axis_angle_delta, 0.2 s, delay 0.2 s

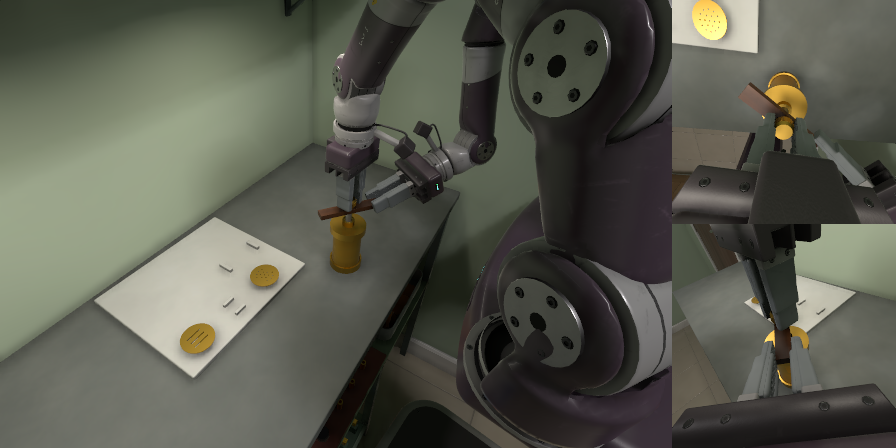R 394 -63 152, 45 81 -38, 87 -49 -1, 19. L 422 -15 169, 0 0 -100, 4 -100 0, 23. Base. Camera 111 437 575, 46 -61 -65, -78 -63 4

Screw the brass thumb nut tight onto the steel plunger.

right position: 0.0 0.0 0.0; rotation: 0.08 1.00 -0.02 0.1; gripper: 0.0
left position: 0.0 0.0 -0.1; rotation: 0.00 -0.01 -1.00 52.4; gripper: 0.0
base: 0.0 0.0 0.0
